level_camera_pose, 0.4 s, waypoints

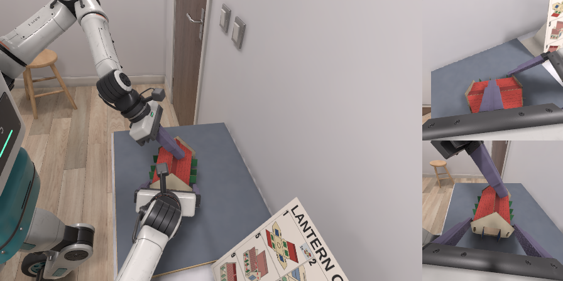R -36 598 449, 0 64 77, 100 0 0, 121. L -24 538 525, 62 78 -1, -1 0 -100, 0. Camera 679, 9 67 74, 99 -13 0
R491650362500564577600500500121 L494634381562578499499500400000

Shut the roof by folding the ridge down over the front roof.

R491651362500564577600500500115 L483631381531595500499500400000
